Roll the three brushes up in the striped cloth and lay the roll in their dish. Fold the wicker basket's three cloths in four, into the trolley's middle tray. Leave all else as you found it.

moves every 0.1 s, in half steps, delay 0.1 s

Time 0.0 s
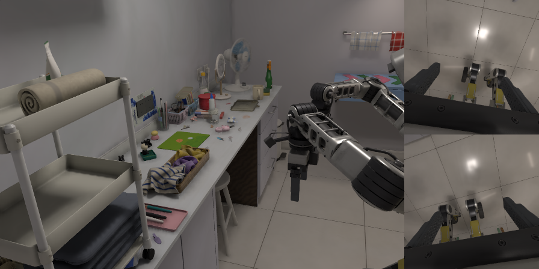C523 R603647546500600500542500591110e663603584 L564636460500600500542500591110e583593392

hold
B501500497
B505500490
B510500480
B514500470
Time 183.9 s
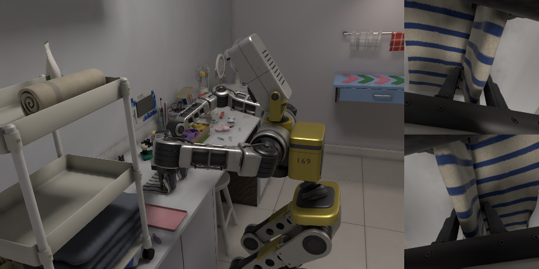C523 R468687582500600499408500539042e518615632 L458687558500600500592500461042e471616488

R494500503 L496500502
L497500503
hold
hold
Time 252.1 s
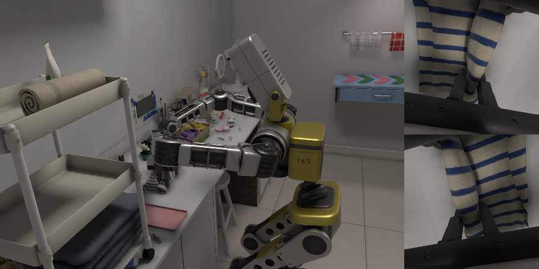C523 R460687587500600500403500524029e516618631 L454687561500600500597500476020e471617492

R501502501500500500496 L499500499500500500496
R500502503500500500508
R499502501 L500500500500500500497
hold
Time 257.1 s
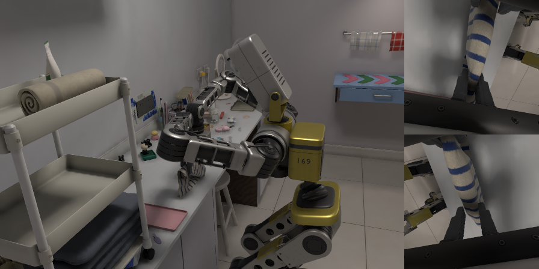C523 R489668576498600500407498537022e526600637 L479668551498600501593502463013e476605478

R482516507503500508497 L482518507504500510500
R480518509504500510500 L480518509506500511500e500498503
R487512505503500508497 L489510506e500498503
L496502502500500503500
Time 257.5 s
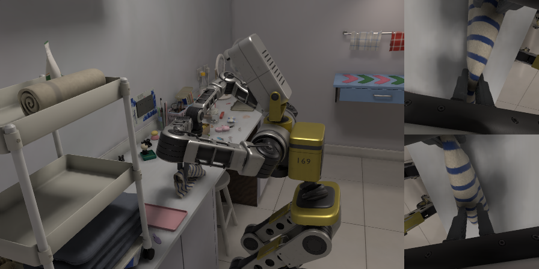C523 R485672578492600503407491537016e525601637 L475672552492600504592509463013e476606479

R500500500500500500497
hold
R500500500500500500497 L500500500
R501500499496500502500
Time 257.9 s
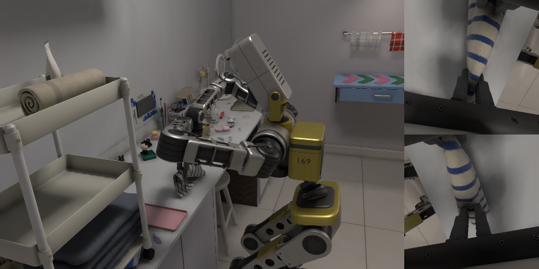C523 R485672578491600503408491537009e525601637 L474672552491600504592510463013e476606479

R501500499489500503515
R503502497479500505500
R504502496469498506521
R504500496466498506500
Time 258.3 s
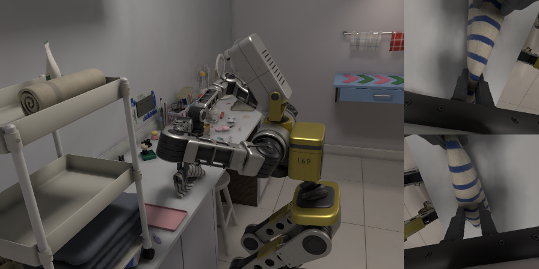C523 R485672577488599491408493538038e527603641 L474672552491600504592510463013e476606479

R503500497466498506508
R503500497472498506500
R503500497479500505500
R500500497487500502500
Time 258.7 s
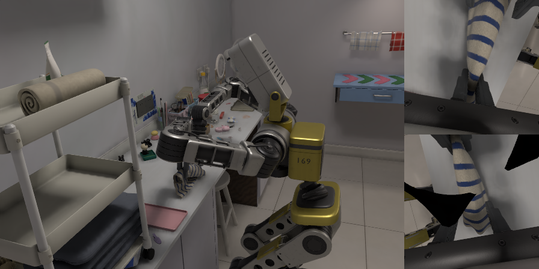C523 R486672577484594468407497538050e534610653 L474672553491600504592510463013e476606479

R500500500496500502500
hold
R500500500500500500500
hold
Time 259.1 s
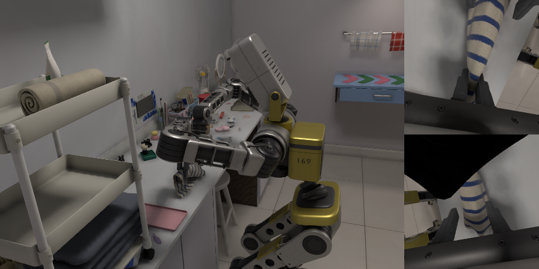C523 R486672576483592465408498538050e535612655 L474672552491600504592510463013e476606479

hold
R501504499
R500508497e499498499
R500510497e496500496
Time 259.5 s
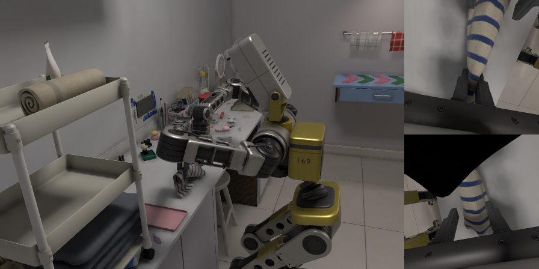C523 R486673576483592465407498538050e535612655 L474672552491600504592510463013e476606479

R498510496e496500496
R498512496
R497510497500498500500
R500510497
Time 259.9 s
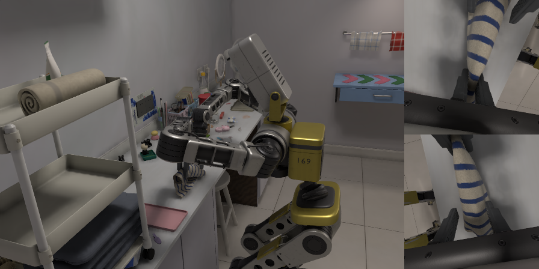C523 R486675575484592465407498538050e534613654 L474672552491600504592509463013e476607479

R500512497
R498512496
R498510496
R498510496
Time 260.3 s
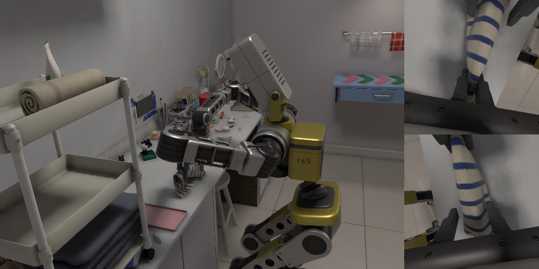C523 R485678575484592465407498537050e533614654 L474672552491600504592510463013e476606479

R498510496
R497510497
R497510497
R498510496
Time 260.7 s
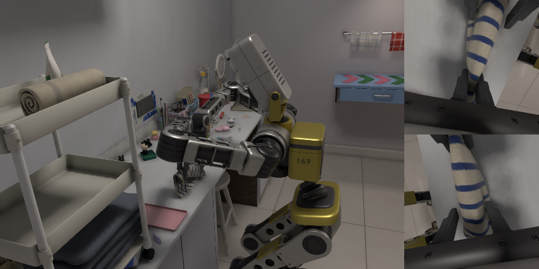C523 R485680574484592465407498537050e532615653 L474672552491600504592510463013e476606479

R500510494
R498510496
R498510496
R498510496
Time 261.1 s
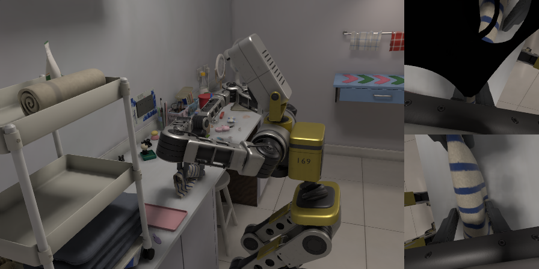C523 R485682573484592465407498537050e531616652 L474672552491600504592510463013e476606479

R497510497
R497508497
hold
hold
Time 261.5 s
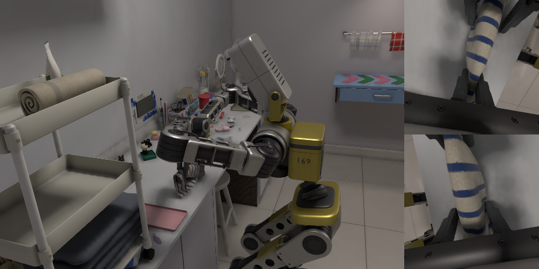C523 R484684572484592465407498537050e530617652 L474672552491600504592510463013e476606479

R500500500499500499496
R499500501
R497498503500502500496
R497498503
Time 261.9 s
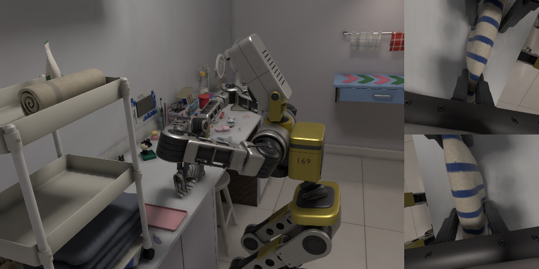C523 R484684572484592464407499537042e530617652 L474672552491600504592510463013e476606479

hold
R500500500500500500496
R500500500
R500500500500500500496
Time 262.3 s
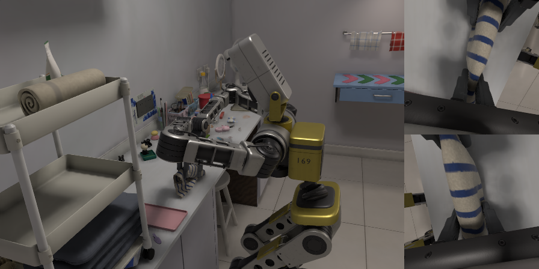C523 R484684573484592464407498538038e530617652 L474672552491600504592510463013e476606479

hold
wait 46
R500500500500500500496
hold
R500500500500500500496
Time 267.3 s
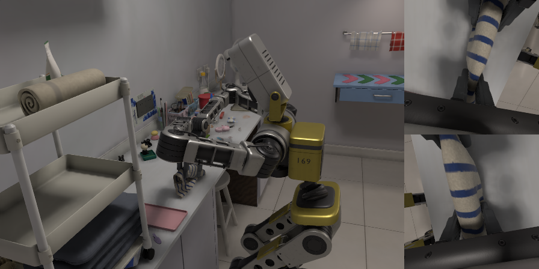C523 R484684573484592464407498538030e530617652 L474672552491600504592510463013e476606479

hold
hold
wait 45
R500500500500500500496
hold
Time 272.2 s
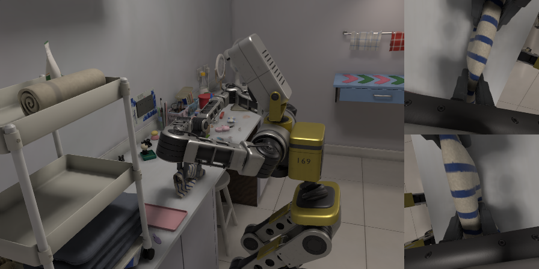C523 R484684573484592464407498538026e530617652 L474672552491600504592510463013e476606479

R500500500500500500496
R500500500500500500497
hold
hold
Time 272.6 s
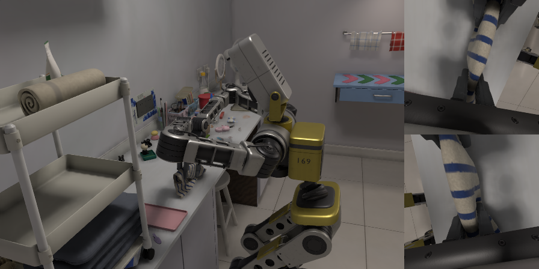C523 R484684573484592464407498538019e530617652 L474672552491600504592509463013e476606479

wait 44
R500500500500500500496
hold
R500500500500500500496
hold
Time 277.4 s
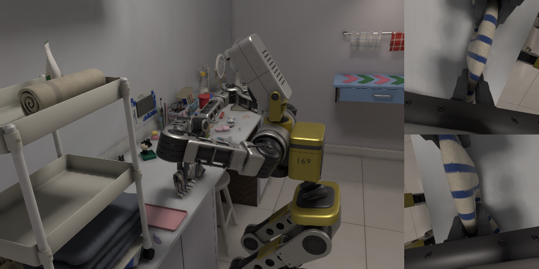C523 R484684573484592464408498538017e530617652 L474672552491600503592509463013e476606479

R501500499500500500496
hold
R501500499500498500500
hold
hold
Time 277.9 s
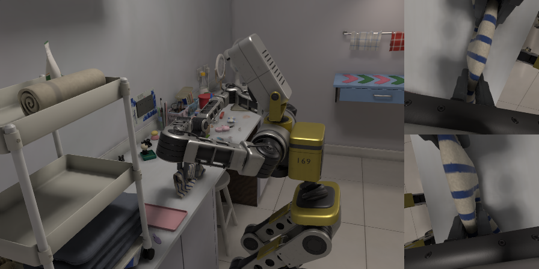C523 R484684573484592465408499538016e530617652 L474672552491600503592509462013e476606479

hold
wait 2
R504492504508498497500
R506486508517498494500
R506482508520498491500e487466473
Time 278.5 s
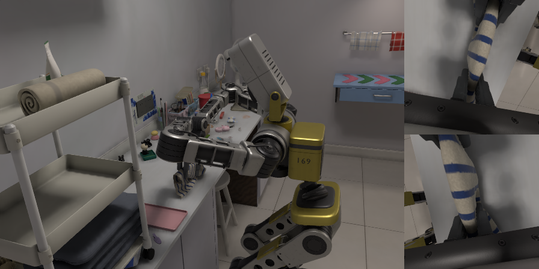C523 R484683573486594468408499538016e530616651 L474672552491600503592509462013e476606479

R506482508520498491500
R504482510520498491500
R503482508520498491500
R504480507520498491500
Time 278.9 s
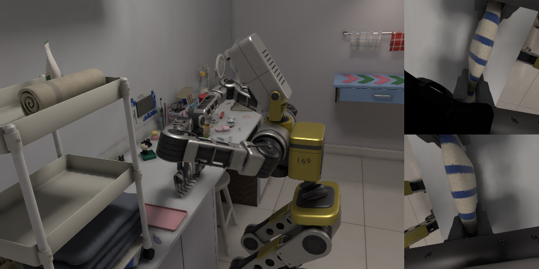C523 R485679575492598482407499538016e527610645 L474672552491600504592509463013e476606479

R504480507520498491500
R503480506518498493500
R504480504518498493500
R504484501 L504494498
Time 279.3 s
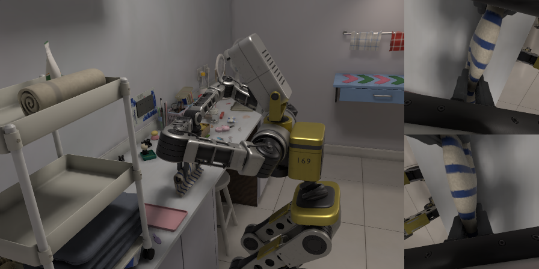C523 R486675577498600497407500537016e524605639 L474672552491600504592509463013e476606479

R507486498 L508488497500500497500
R511482497 L511484497497500494500
R513478495501500499500 L514480494496500493500
R514476494 L515476493497500492500
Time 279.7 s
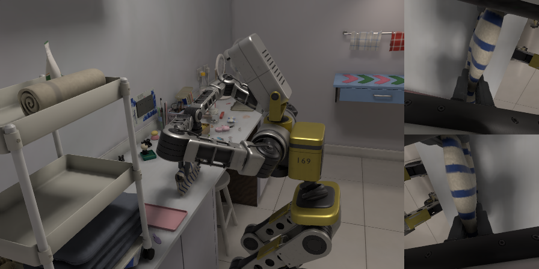C523 R487671576500600500407500537016e524603637 L476669552494600502592506463013e476606479

R513476493500498500505e508482497 L515476493498500493500
R510480496 L513482495497500494500
R508488497 L511488497498500496508
R504494498 L504494498
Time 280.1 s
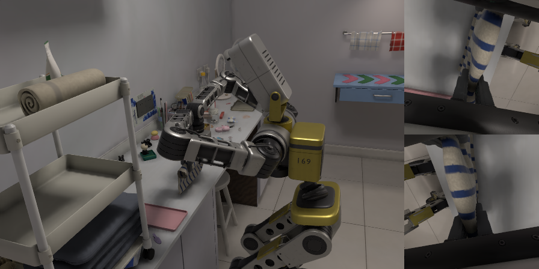C523 R490666575500600500407500537016e526600636 L480665550499600501593501462013e477604478

hold
L500500500
hold
hold
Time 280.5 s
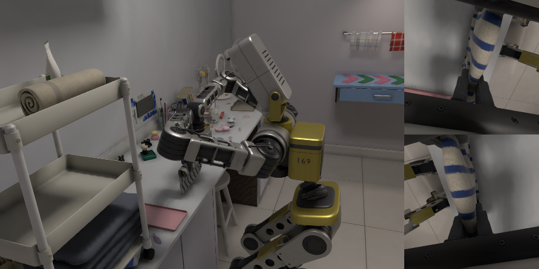C523 R490666575500600500407500537016e526599636 L480664550500600501593501463013e477604478

hold
hold
hold
hold
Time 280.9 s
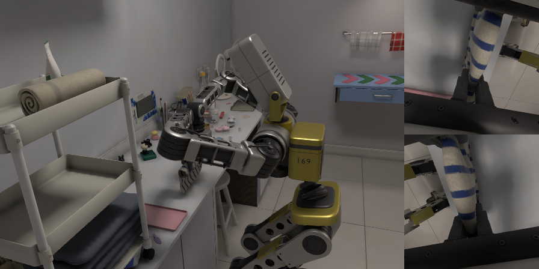C523 R490666575500600500407500537016e526599636 L480664550500600501593501463013e477604478

hold
hold
hold
R496506502 L496506502499500499500
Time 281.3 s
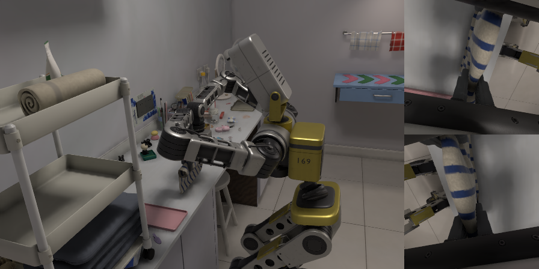C523 R490666575500600500407500537016e526599636 L480664550500600501593501463013e477604478

R490512504499502501500 L492514503497500500500
R487516505500502503500 L487518505499500501500
R487516505 L487516505500500503500
R486516506502500504500 L487516505502500504500
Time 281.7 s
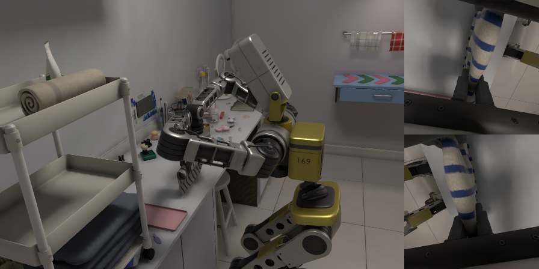C523 R488669576499600500407499537016e525600637 L478667551499600500593501463013e476605479

R485516507503500506500 L486518506503500506500
R483516506503500508500 L485518507504500507500
R480518506503500511500 L482518507504500510500
R479518508506500514500 L482518507506500514500e500498500
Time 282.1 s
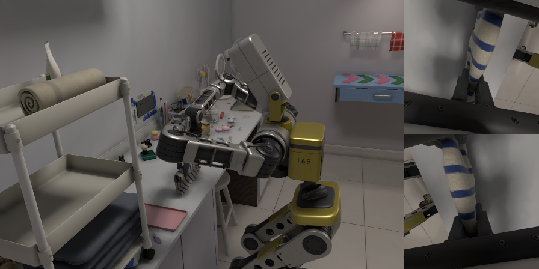C523 R485673577494600502407494537016e524602636 L475671552494600502593506463013e476607480

R478518509507500518500 L480520509507500518500
R478516509508500521500 L479518508507500518500
R479516510507502518500 L479518508507500518500
R479516510509500520500e500490489 L479518508509500520500
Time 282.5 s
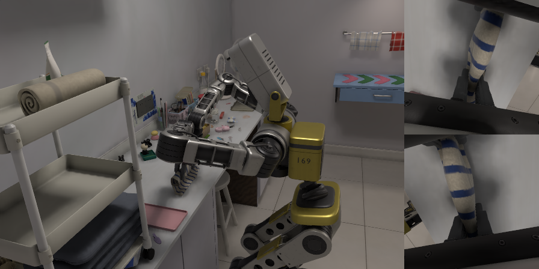C523 R480677579480598508409479536016e524602636 L470675554481598507591520463013e475607480

R478516509509500522500e498490487 L480518509509500522500
R479516508509500522500e495494487 L480516509509500522500
R479516508509500522500e495496487 L480516509509500522500
R479512508508500521500e495496487 L482514507509500522500
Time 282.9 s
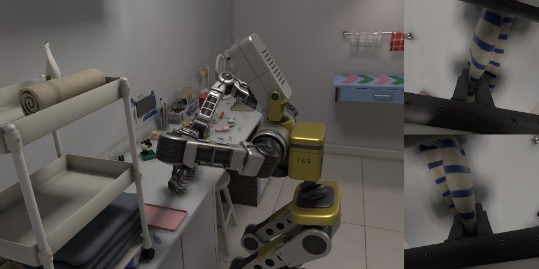C523 R475680581465593514414462534016e523600633 L465679556465593514586537465013e475609479

R480510509508500521500 L482512507509500522500
R480510509508500521500 L483512506508500521500
R482510507509500520500 L483512506509500520500
R482508507509502520500 L483510506509500520500
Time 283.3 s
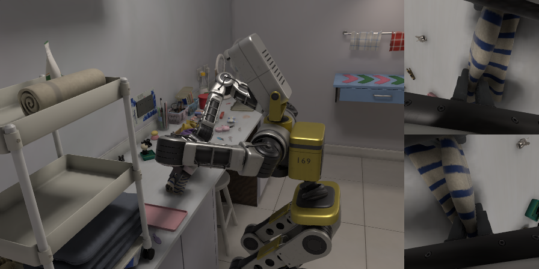C523 R471683583450585519421447531016e522600630 L461682558450585519579553469013e474611480

R483506506507502518500 L485508505507500518500
R490504504505500513500 L492504503
L499502501500500503500
hold
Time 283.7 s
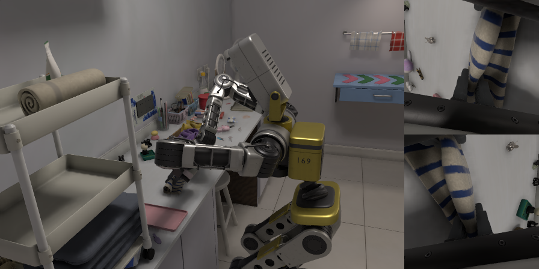C523 R468684584441577523428437529016e520601627 L459683559442578523573562471013e473614481

hold
R500496500499502499510 L500498500500502500510
R500494500499502499516 L500496500500502500517
R500494500
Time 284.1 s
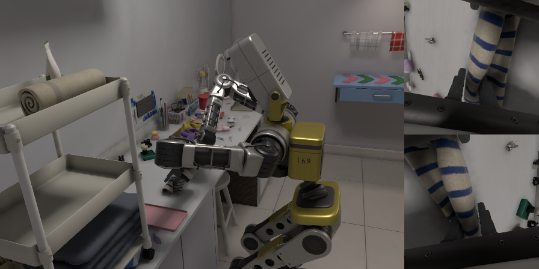C523 R468684584442578523428437530032e520601627 L459683559442578523572563471030e473614481

R501494501500500500510 L500498500500500500511
R503494500 L501496499
R503494497500500500507 L501496499500500500508
R503494497 L501496499
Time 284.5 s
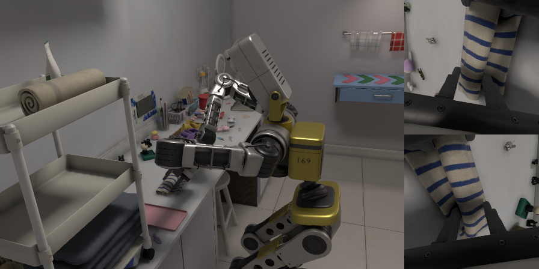C523 R468682584442578523428437530049e521600628 L459682558442578523572563470049e473613481

R504496498 L503498500
R507496498 L507498498
R511498497500500497503 L510498496500500500503
R517500494 L514498494500500497500
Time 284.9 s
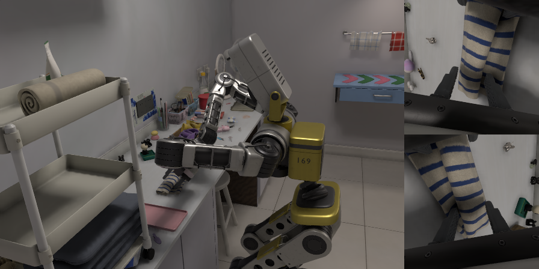C523 R469681584442578523428438530052e521599628 L460682558442578523572563470052e473613481

R520500491498500496500 L518498493498500496500e503492497
R521498490497500494500 L520498491497500494500e504488498
R522498491497500492500e506490500 L522498491497500492500
R524496490495500487500 L522498491495500487500
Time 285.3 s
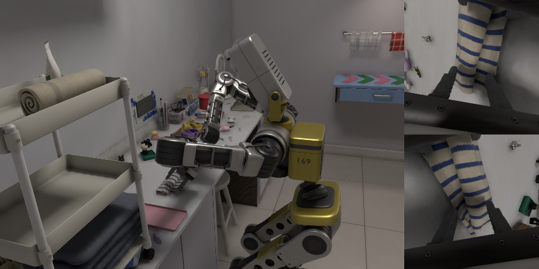C523 R474681582445581522425441531052e522599628 L464681556445580522574559470052e474611480

R524494490493500485503 L522494491493500485503
R521492492493500482500 L521492492493500482500
R517490494492500479500 L517490494491500480500
R513484493491500478500 L511484494491500478500
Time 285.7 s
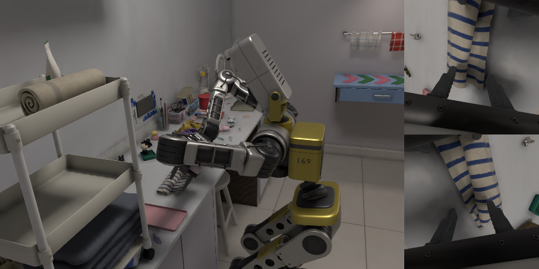C523 R479680580456588518419452533055e523597630 L469680554455588518581548467055e475609479

R510478496489500473506 L508478497489500473506
R507476498488500472500 L506476497488500472500
R503478500488500472500 L504478498488500472500
R499480501488500472500 L499480501488500472500
